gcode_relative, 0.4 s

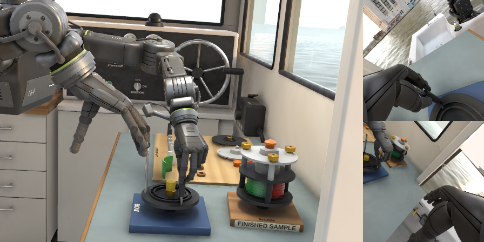R 424 -440 268, 0 1 -100, 94 34 0, 81, tips 13 -10 103, 18 89 104, 3 90 105, -11 90 102, -24 88 86. L 514 -144 125, -1 -4 -100, -47 88 -3, 7, tips 12 -29 104, 20 -49 106, 5 -47 105, -9 -36 48, -18 -35 44. Base. Camera 596 -1068 467, -10 97 -23, 99 12 7

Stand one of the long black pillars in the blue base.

T2 G91 G1 X-0.1 Y-0.1 Z-6.6 A0.0 B0.0 C0.0 S0.0
